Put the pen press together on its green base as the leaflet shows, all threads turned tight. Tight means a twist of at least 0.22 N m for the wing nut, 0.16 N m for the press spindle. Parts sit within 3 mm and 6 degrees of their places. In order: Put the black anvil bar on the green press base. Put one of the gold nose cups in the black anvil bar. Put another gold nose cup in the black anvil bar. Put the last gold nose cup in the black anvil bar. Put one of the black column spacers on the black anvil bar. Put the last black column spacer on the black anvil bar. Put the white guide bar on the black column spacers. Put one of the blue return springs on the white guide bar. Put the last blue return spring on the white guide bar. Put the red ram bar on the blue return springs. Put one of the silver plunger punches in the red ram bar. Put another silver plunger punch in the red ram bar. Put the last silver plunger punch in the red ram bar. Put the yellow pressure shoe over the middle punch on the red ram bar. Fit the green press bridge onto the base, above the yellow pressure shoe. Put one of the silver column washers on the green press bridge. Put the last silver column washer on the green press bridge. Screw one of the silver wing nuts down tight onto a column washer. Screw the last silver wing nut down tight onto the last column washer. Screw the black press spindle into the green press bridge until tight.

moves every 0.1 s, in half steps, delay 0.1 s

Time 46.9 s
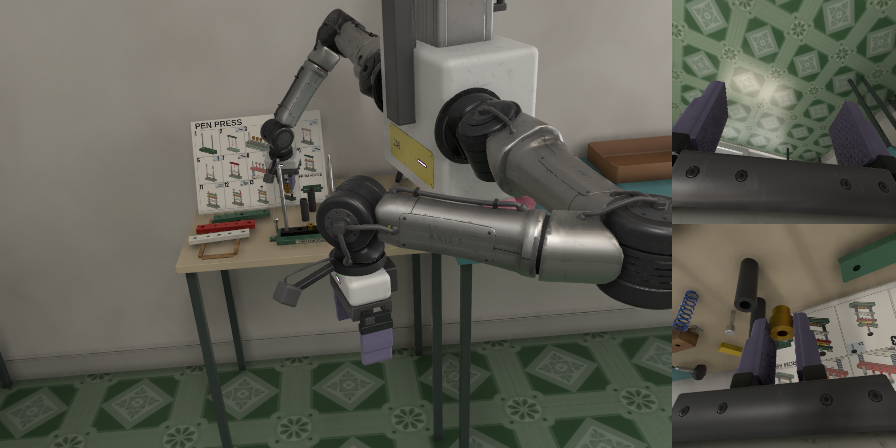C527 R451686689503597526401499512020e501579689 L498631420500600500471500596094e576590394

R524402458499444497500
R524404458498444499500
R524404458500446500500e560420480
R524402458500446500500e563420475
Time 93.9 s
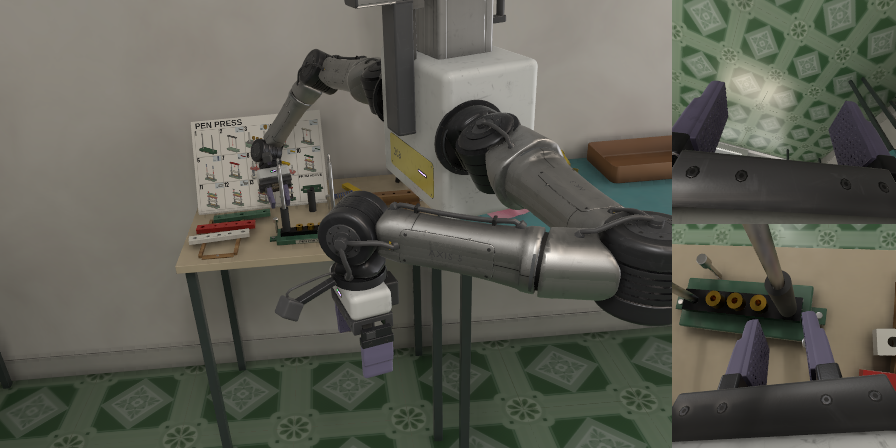C527 R446695671522562425404500472033e484604684 L498636420500600500471500596094e576595394

L500484500e500484500
Re497500496 L500484500e500484500
Re499500497 L500486500e500486500
Re499500497 L500486500e500484500
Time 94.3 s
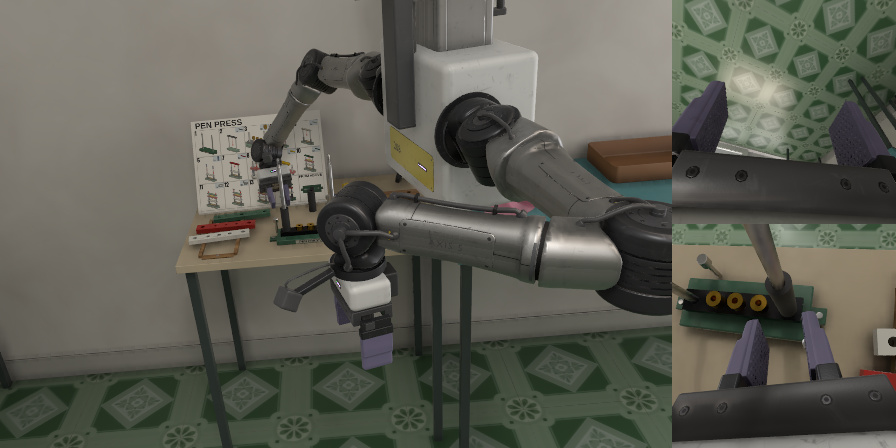C527 R446695671522562425404500472033e484604683 L498632420500600500471500596094e576591394

L500484500e500484500
Re496498495 L500484500e500484500
Re497500496 L500484500e500486500
Re497500496 L500484500e500484500
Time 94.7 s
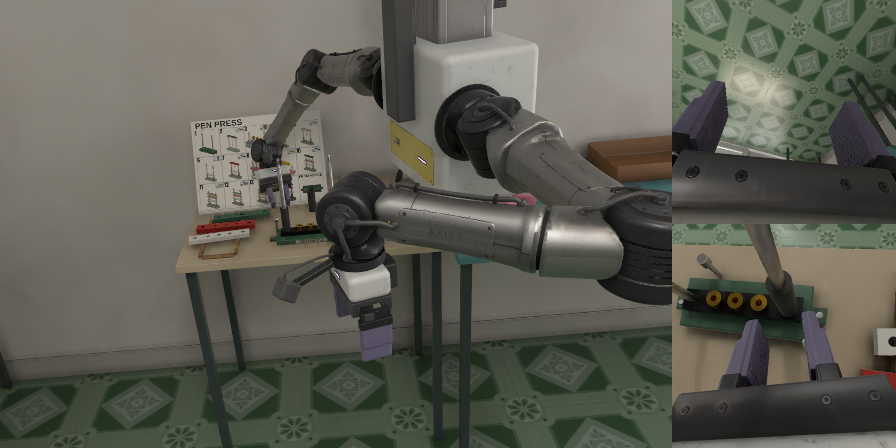C527 R446695671522562425404500472033e483604682 L498629420500600500471500596094e576588394

L500484500e500484500
L500486500e500486500
Re497500496 L500486500e500486500
Re500502496 L500486500e500486500
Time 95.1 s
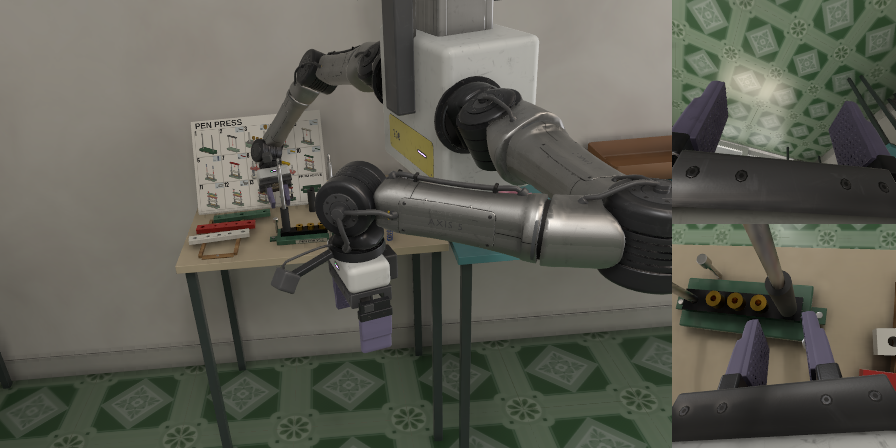C527 R446695671522562425404500472033e482604681 L498626420500600500471500596094e576585394

Re498500495 L500486500e500484500
L500486500e500486500
Re497500496 L500486500e500486500
L500486500e500488500
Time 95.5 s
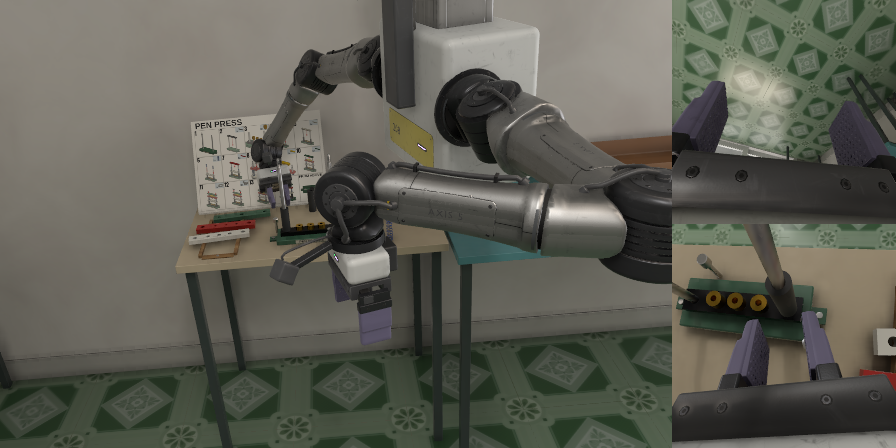C527 R446695671522562425404500472033e482604680 L498623420500600500471500596094e576582394

Re498500495 L500486500e500486500
L500488500e500488500
Re498500495 L500488500e500488500
L500488500e500488500
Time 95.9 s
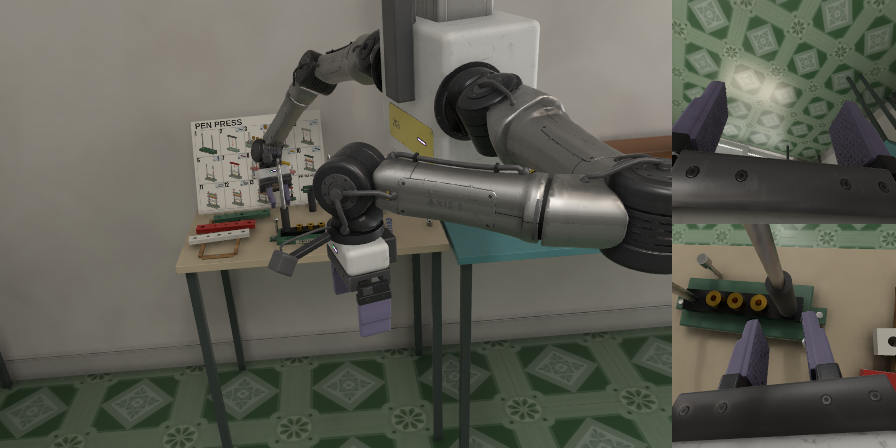C527 R446695671522562425404500472033e481604679 L498620420500600500471500596094e576579394

L500488500e500488500
L500490500e500490500
L500490500e500490500
L500490500e500490500
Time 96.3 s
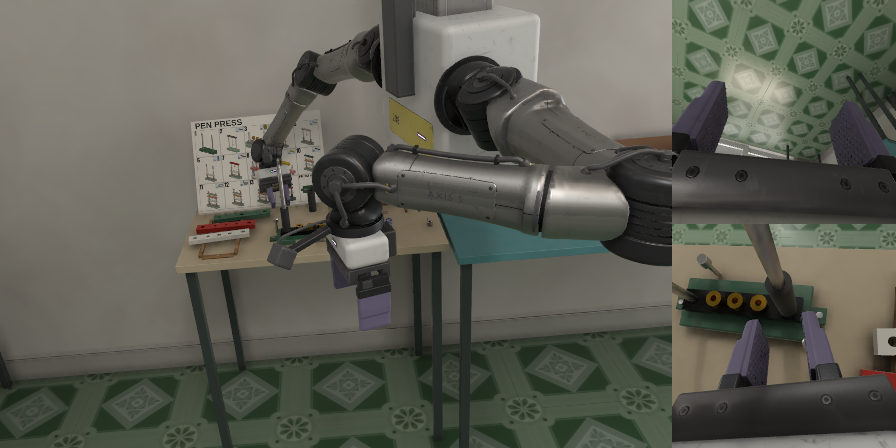C527 R446695671522562425404500472033e480604678 L498618420500600500471500596094e576577394

L500490500e500490500
L500492500e500492500
L500492500e500492500
L500492500e500492500
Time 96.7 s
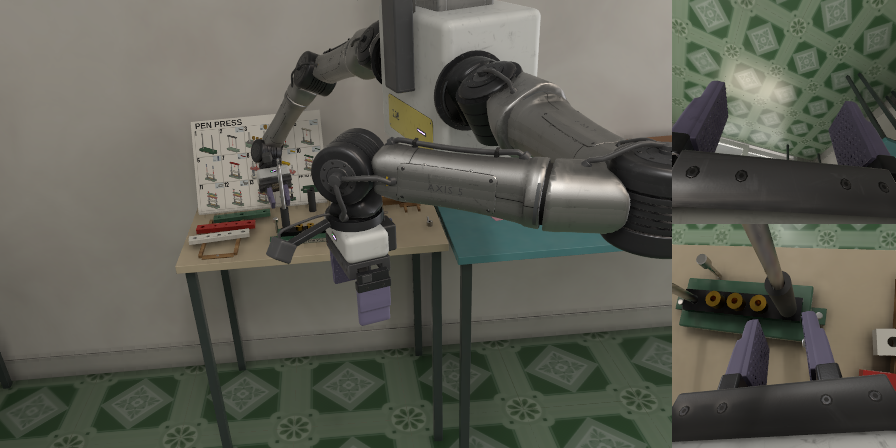C527 R446695671522562425404500472033e480604677 L498616420500600500471500596094e576575394

L500492500e500494500
L500494500e500494500
L500494500
hold
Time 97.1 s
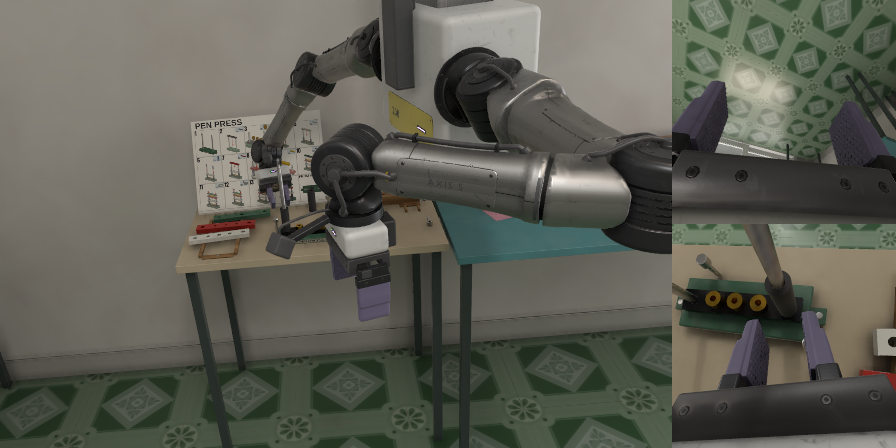C527 R446695671522562425404500472033e480604677 L498615420500600500471500596094e576574394

L500496500
L500496500
Re503502499 Le500494500
L500498500
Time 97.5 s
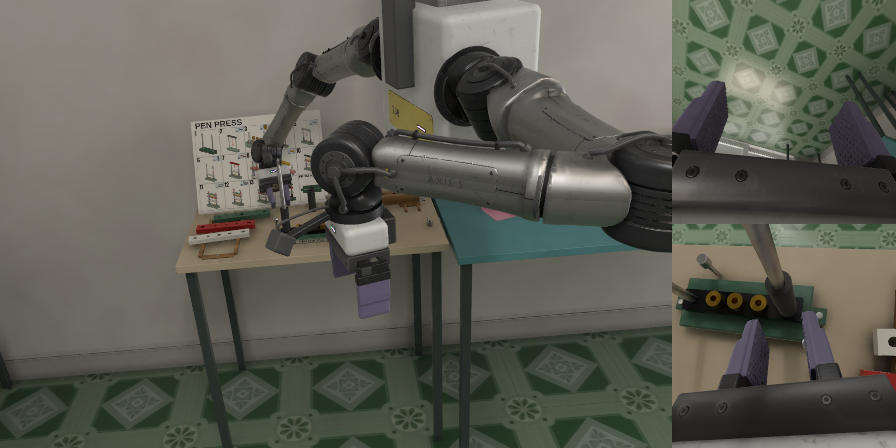C527 R446695671522562425404500472033e480604677 L498614420500600500471500596094e576574394

hold
hold
hold
R503502508514506494509
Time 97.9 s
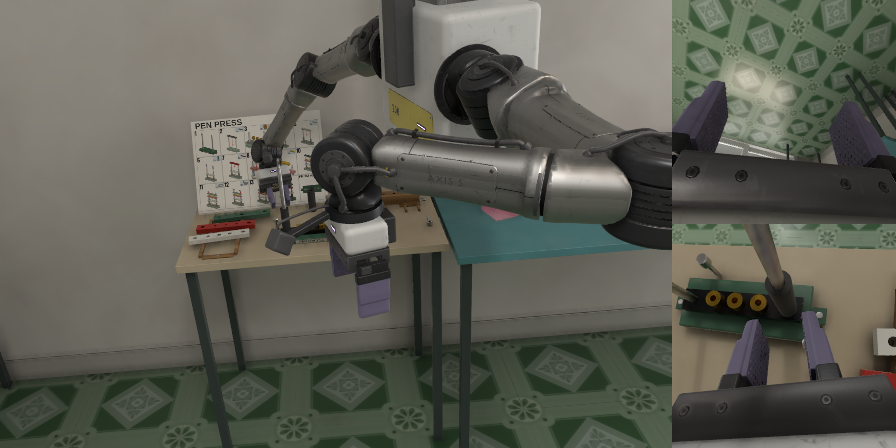C527 R446695671522562425404500472033e480604676 L498614420500600500471500596094e576573394

R505506516532512487500e518468521
R506508523542516484500e524460524
R508510524548518482500
R508510524548520482500
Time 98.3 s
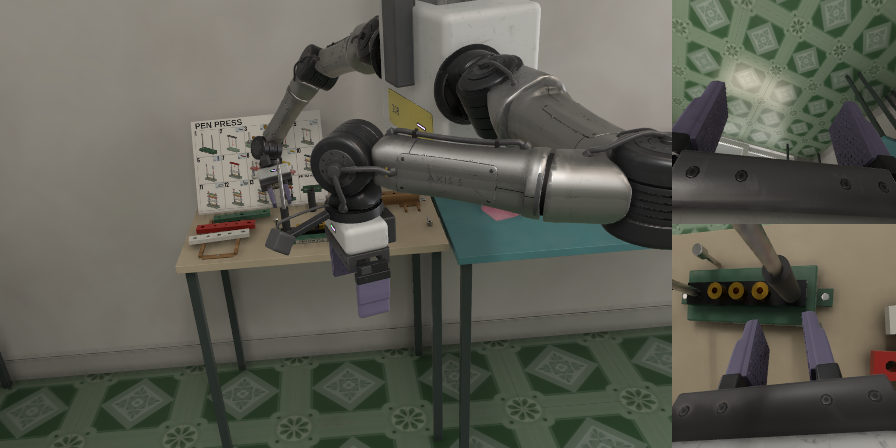C527 R447696675522576439403515483036e483597681 L498614420500600500471500596094e576573394

R507508526548520482500
R508508527549518480500
R509506525549518480500
R509506525551518481500
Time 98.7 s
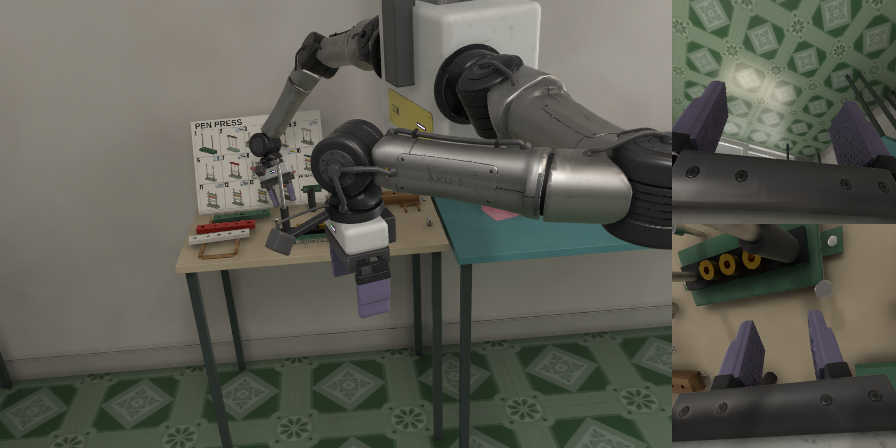C527 R449698680526589462404529502042e484592682 L498614420500600500471500596094e576573394

R509506525551520481500
R509506525548520482500
R511506526548518482500
R511504526549518480500
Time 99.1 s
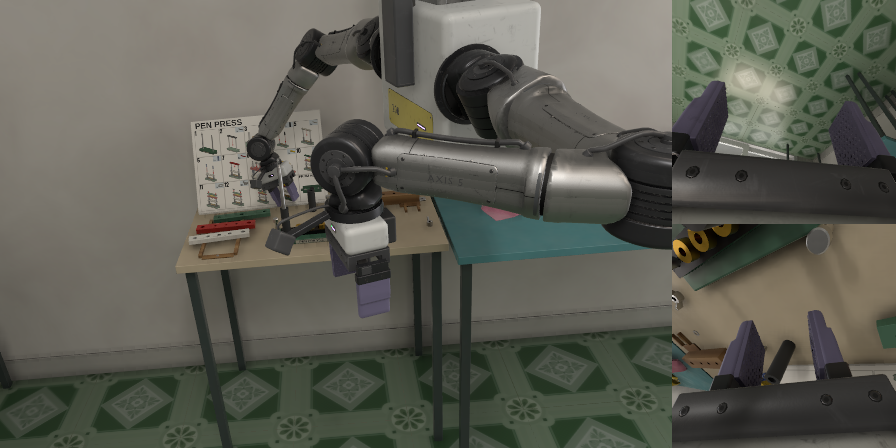C527 R451699686536593494412537530042e482592681 L498614420500600500471500596094e576573394

R511502526549520480500
R509502525549520480500
R510502523549518480500
R511502522548518482500
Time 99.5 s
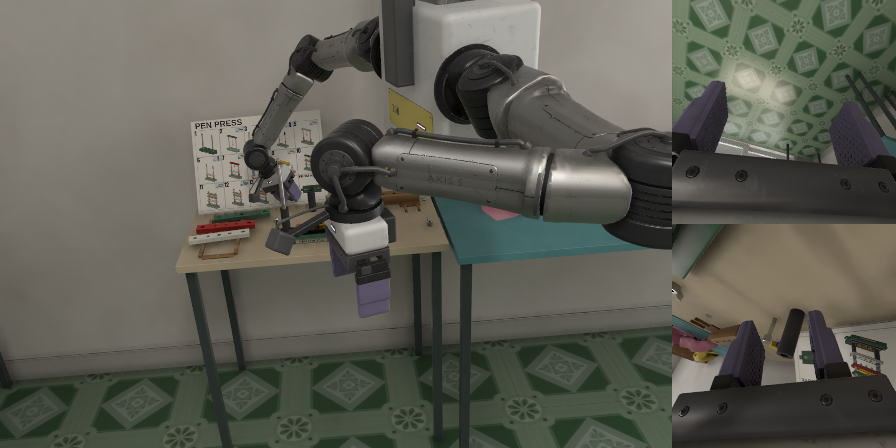C527 R453700691549586517421534551042e479595679 L498614420500600500471500596094e576573394

R510500523548518482500e466532471
R512500524549520480500
R509498521549518480500
R512498520548518482500
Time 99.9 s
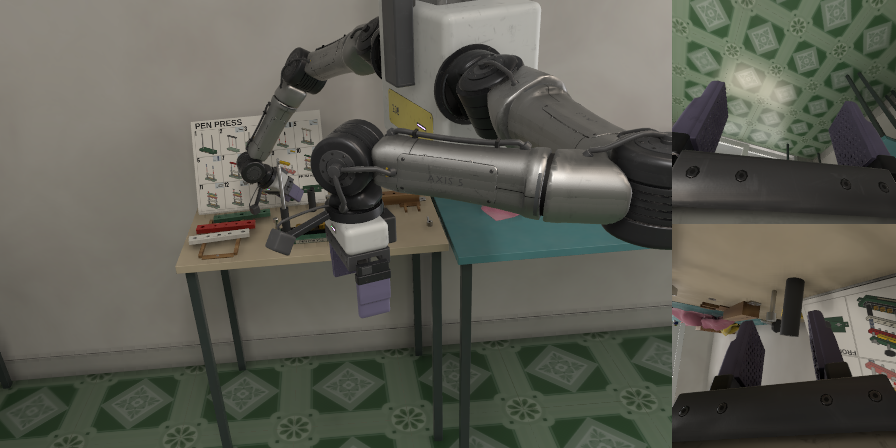C527 R455700696565566538436520574042e472604671 L498614420500600500471500596094e576573394

R510498519545516483500
R509500516538514484500
R508500511529512488500
R503500506516506495500
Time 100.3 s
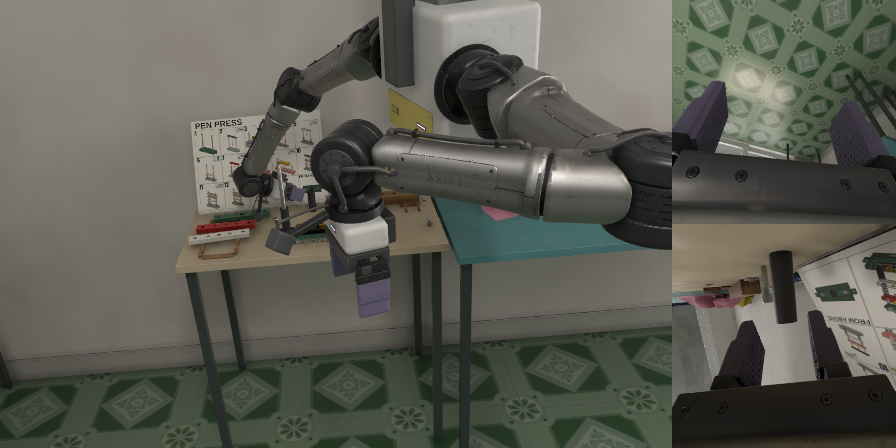C527 R457700700576544547446503584042e468614663 L498614420500600500471500596094e576573394

hold
hold
hold
R518510509498500499500
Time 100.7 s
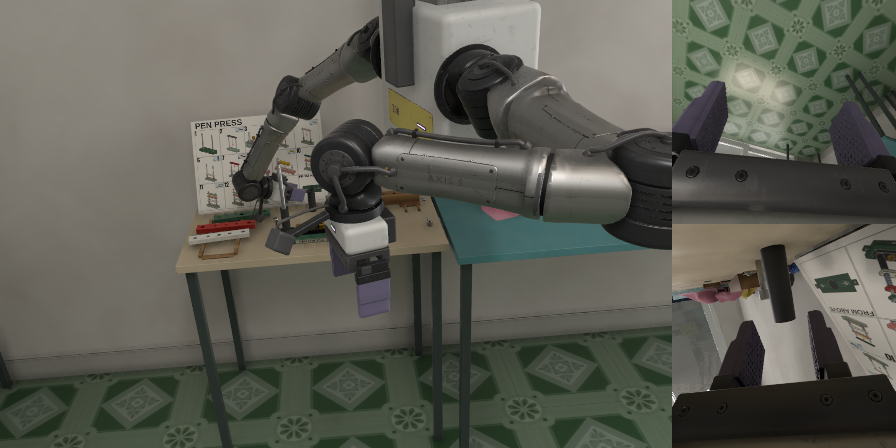C527 R458700701578541548448499585042e467615662 L498614420500600500471500596094e576573394

R536518521
R542520524
R534518520
R527516517
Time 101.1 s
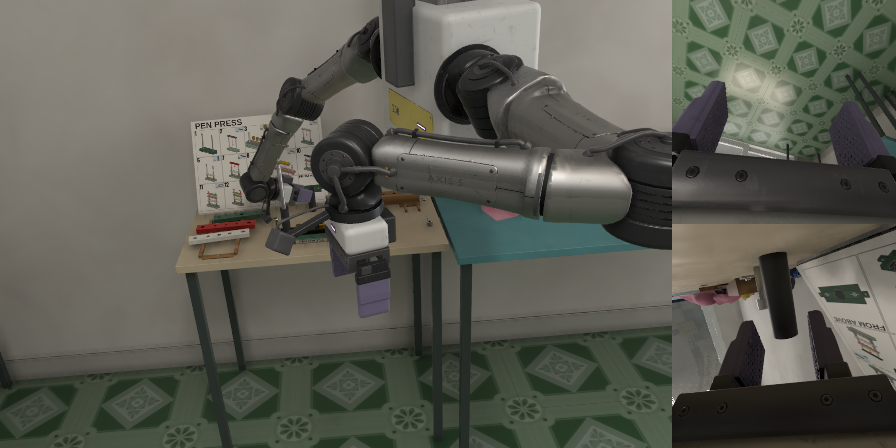C527 R464703704578541547448500585042e471617663 L498614420500600500471500596094e576573394

R524512515
R516508508
R505502503
hold
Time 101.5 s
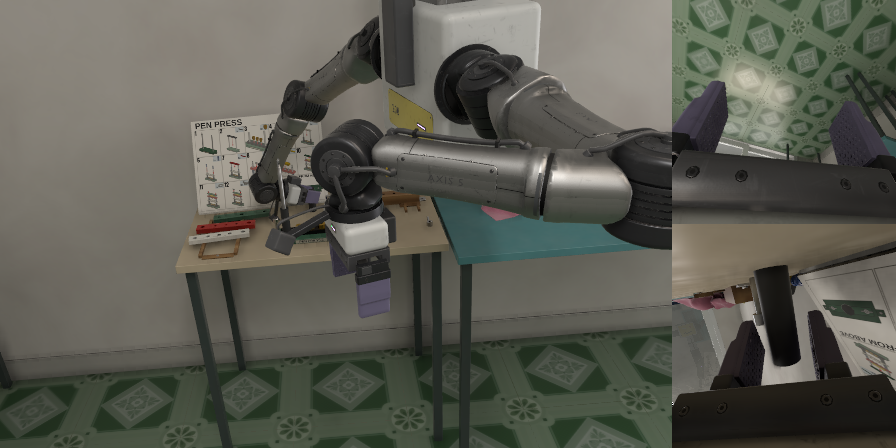C527 R469705707578541547448500585042e472618664 L498614420500600500471500596094e576573394

R500500500500500500460
R500500500500500500460
R500500500500500500460
hold
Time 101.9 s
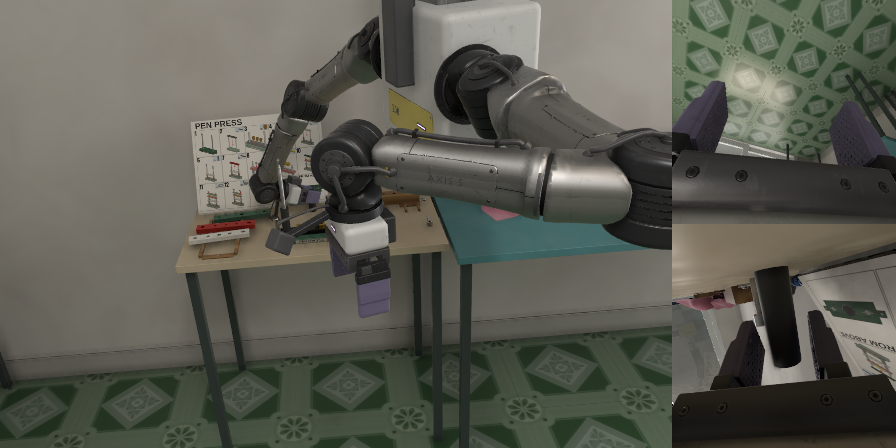C527 R469705707578541547448500585038e472618664 L498614420500600500471500596094e576573394

R500500500500500500467
hold
hold
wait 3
R501468498500502500500
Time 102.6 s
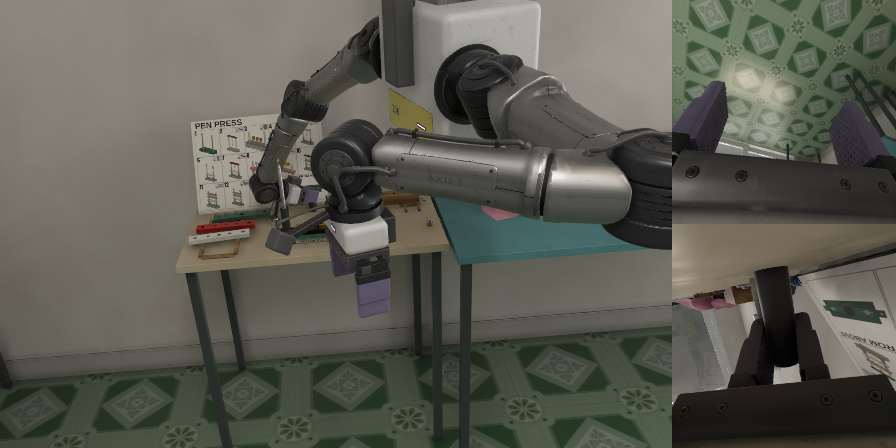C527 R469705707578541547448500585023e472618664 L498614420500600500471500596094e576573394

R505436491500508500500
R512414477500526500500
R522410455501544498500
R525408441501552498500
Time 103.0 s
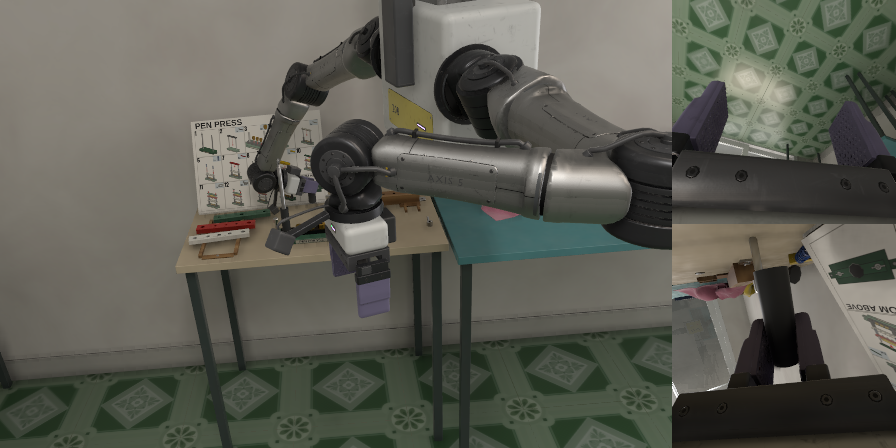C527 R470692703583541538458500591023e476603674 L498614420500600500471500596094e576573394

R524410438501554498500
R525408441500556500500
R523408440498556499500
R522408437499556497500
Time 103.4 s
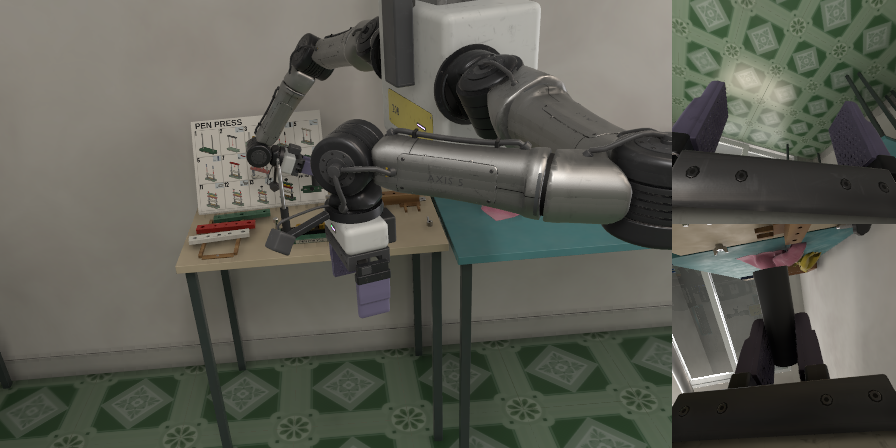C527 R475676692591541509490499600022e482591681 L498614420500600500471500596094e576573394

R522408437499556497500
R521408439498556499500
R518408440498556499500
R516410440500556500500e573436520
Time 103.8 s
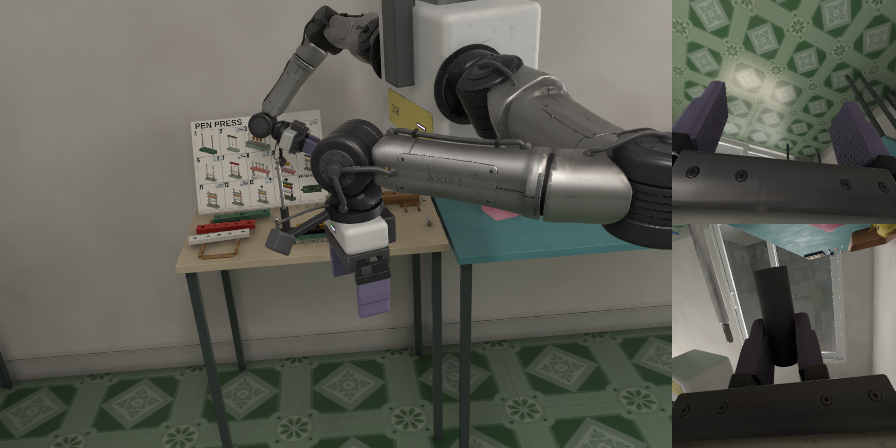C527 R480654677586541469534500594022e496572689 L498614420500600500471500596094e576573394

R517414439500554500500
R522432432498548499500
R522456432499538497500
R515490454498522499500
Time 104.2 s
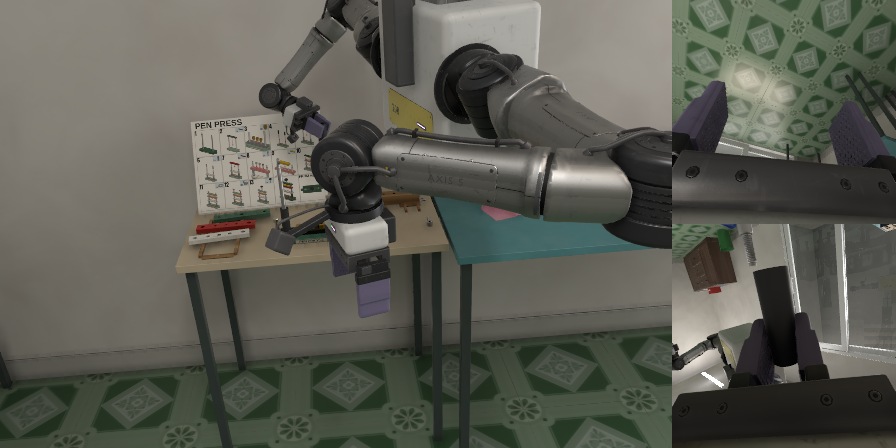C527 R484638664570541441564500577022e511561691 L498614420500600500471500596094e576573394

R506518480
R500520496
hold
hold
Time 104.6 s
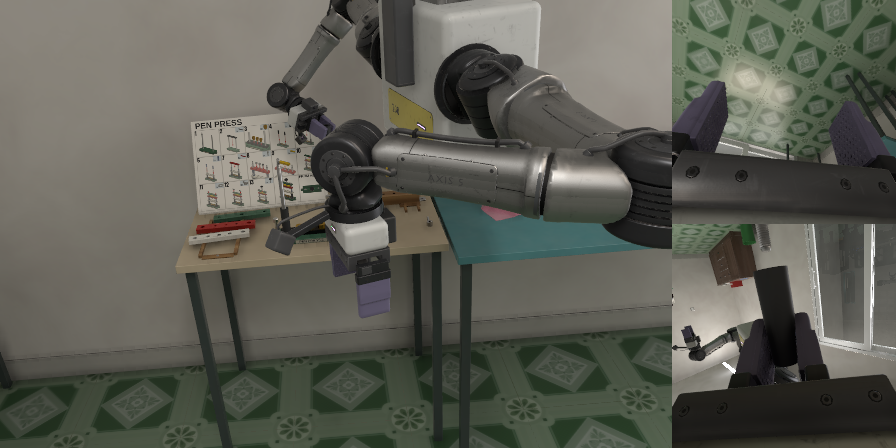C527 R486640660566540437569500572022e510561691 L498614420500600500471500596094e576573394

hold
R501506498
R501512498498500499500
R501526498
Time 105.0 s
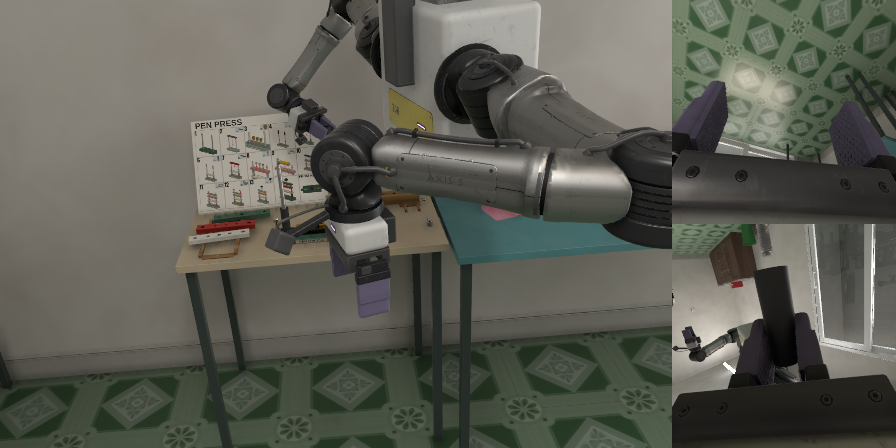C527 R486642660566540437569500572022e509562691 L498614420500600500471500596094e576573394

R500538500
R500546500
R500548500
R502532501
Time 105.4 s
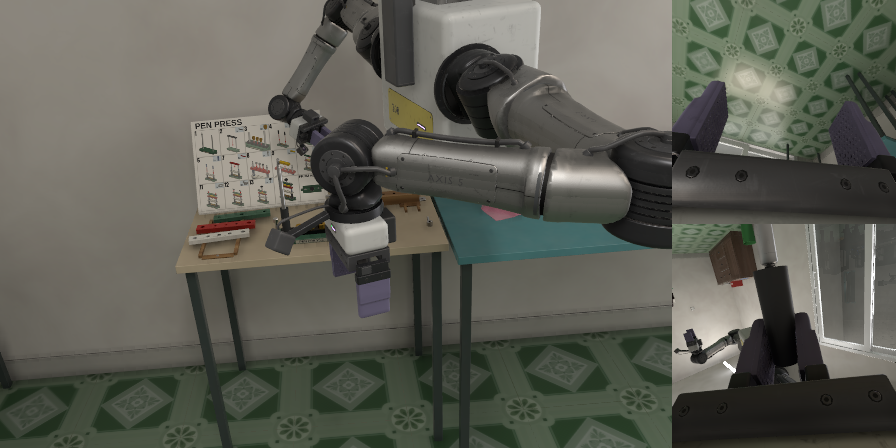C527 R486649660566539436569500572022e505565691 L498614420500600500471500596094e576573394

hold
hold
hold
R500536500501500498500
R500574500
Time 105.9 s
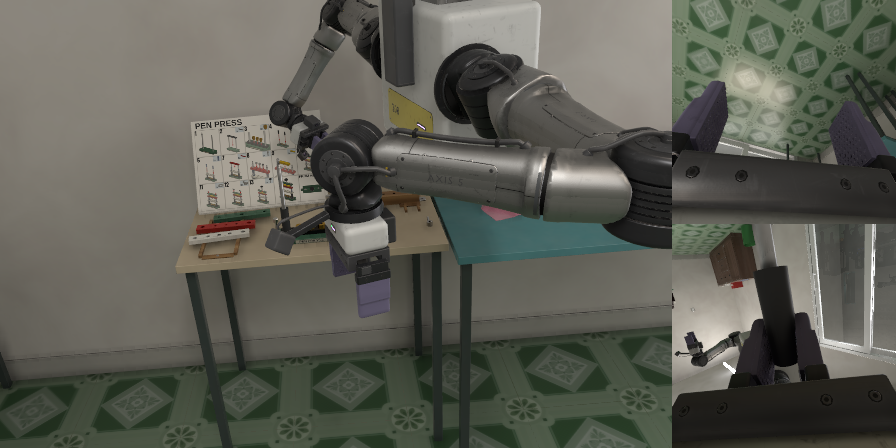C527 R486653660566540436569501572022e502569690 L498614420500600500471500596094e576573394

R500600500
R500608500
R500612500
R500610500
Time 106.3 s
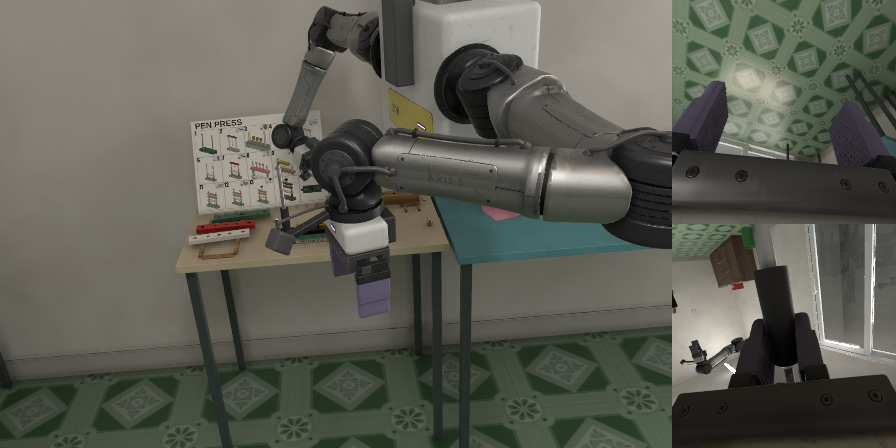C527 R486671660567539436569500572022e492580687 L498614420500600500471500596094e576573394

R502594501
R502576501
R502554501
R502536501e483532482
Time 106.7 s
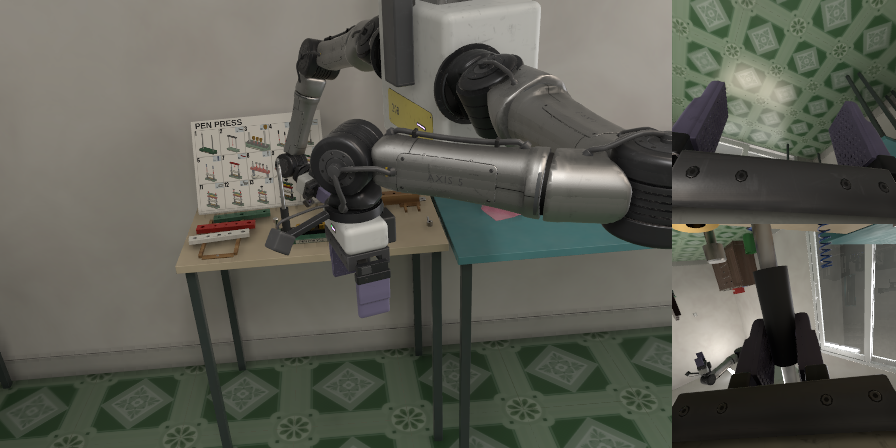C527 R486691660567539436569500572022e483597680 L498614420500600500471500596094e576573394

R501526503e489524487
R500522500500500500500
R502514501
hold
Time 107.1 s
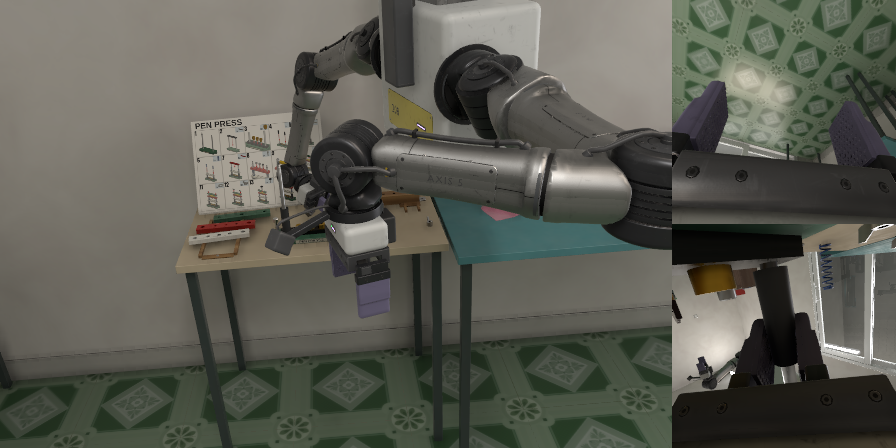C527 R486698659566539436569500572022e480604677 L498614420500600500471500596094e576573394

hold
hold
R500500500
hold
hold
hold
R500500500500500500511
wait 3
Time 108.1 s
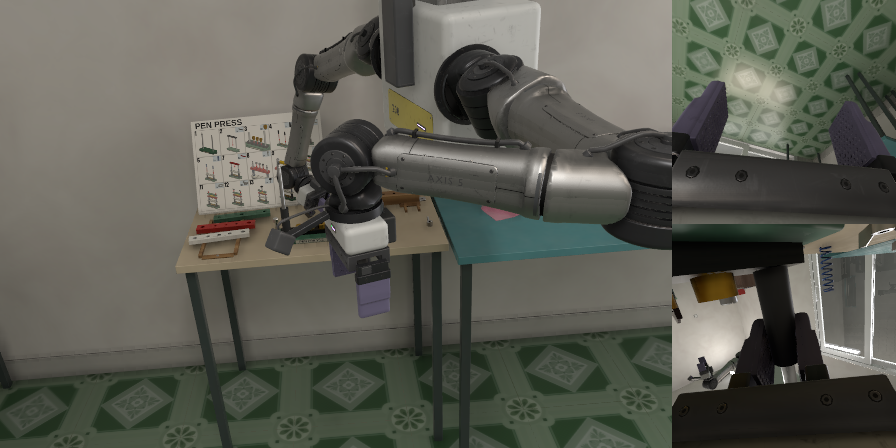C527 R486698660566539436569500572022e480603677 L498614420500600500471500596094e576573394

hold
hold
R493496510
R472488528
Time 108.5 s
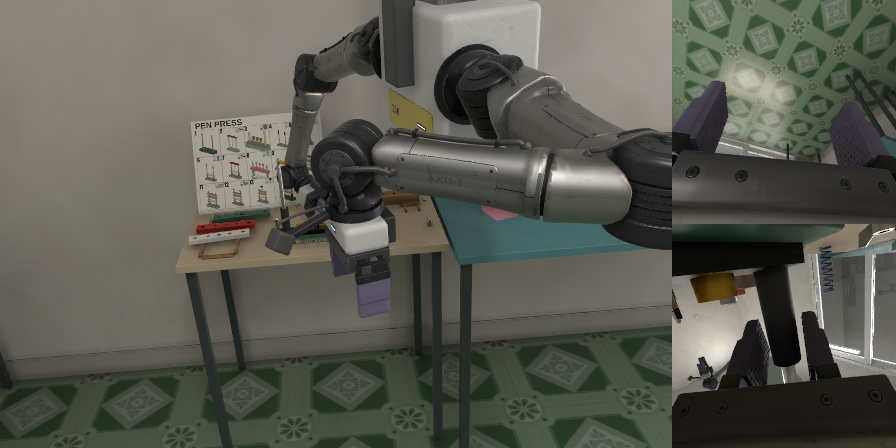C527 R486698660566539436569500572033e480603677 L498614420500600500471500596094e576573394

R455482542
R456482540
R470488527
R487496511
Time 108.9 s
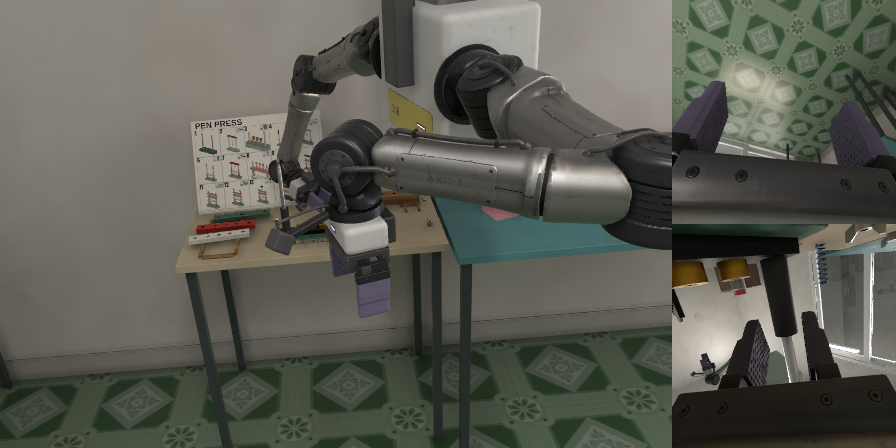C527 R479695667566539436569500572033e479604676 L498614420500600500471500596094e576573394

hold
hold
hold
R500498500e508500506 L500504500
Re511498510 L500510500e500510500
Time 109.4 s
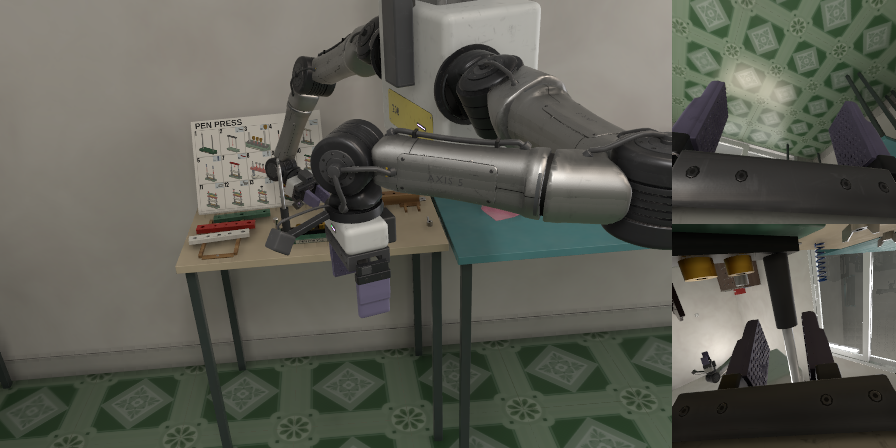C527 R477695668566539436569500572033e479605675 L498614420500600500471500596094e576573394

Re509498514 L500520500e500520500
Re506498514 L500526500e500528500
R499498502e509498516 L500532500e500534500
Re513500518 L500536500e500536500
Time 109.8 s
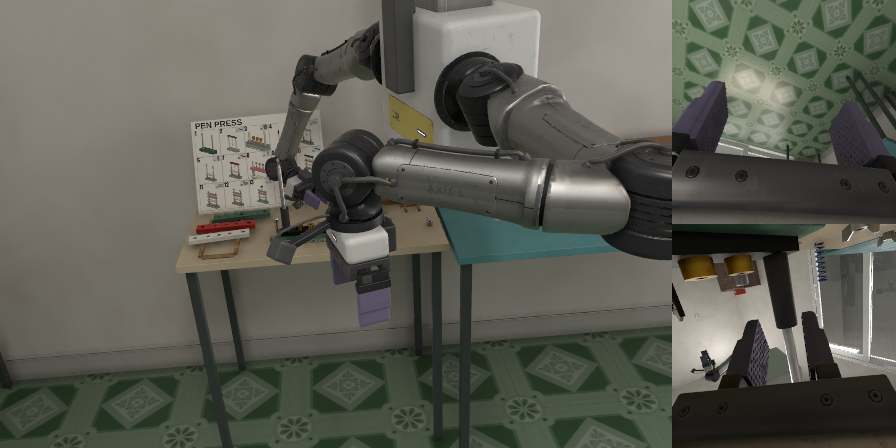C527 R477695668566539436569500572033e481605679 L498618420500600500471500596094e576578394

Re513502518 L500538500e500538500
R500500500e514502516 L500538500e500538500
Re513504514 L500536500e500536500
R500500500e512504511 L500530500e500532500
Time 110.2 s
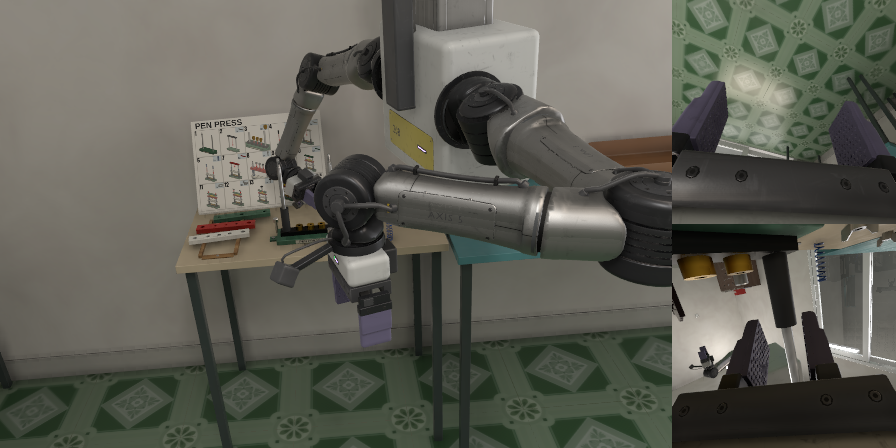C527 R477694668566539436569500572033e483605681 L498626420500600500471500596094e576585394

Re511504508 L500524500e500524500
R500502500 L500516500e500516500
hold
hold
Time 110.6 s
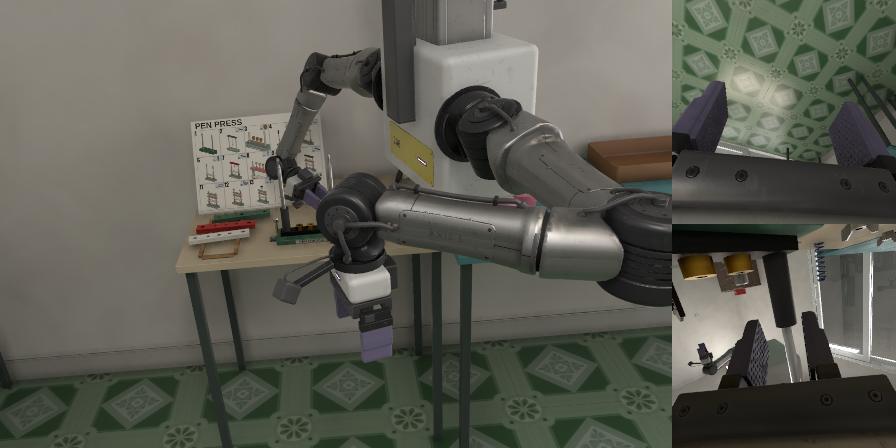C527 R477695669566539436569500572033e486606683 L498631420500600500471500596094e576590394

hold
hold
hold
R476498524504490514512
R451498546510482528500
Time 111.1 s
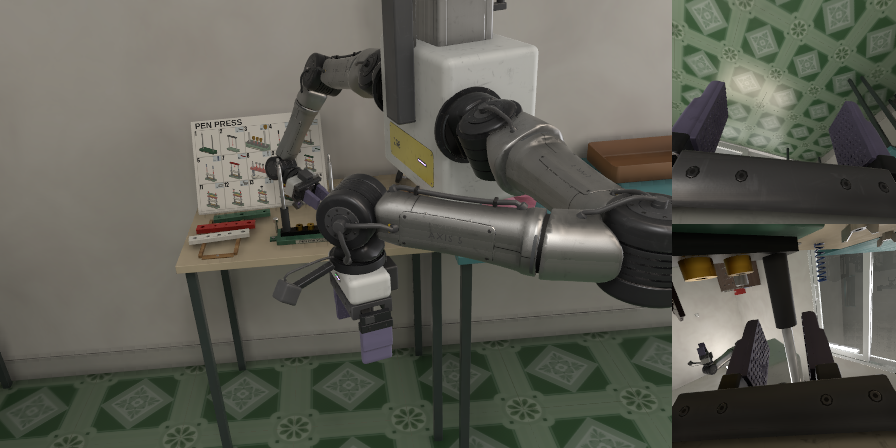C527 R477695669567540437569500573033e485606683 L498631420500600500471500596094e576590394

R426498551512476538500
R413502540513470543500
R402508514515468544500
R396510491515470544500
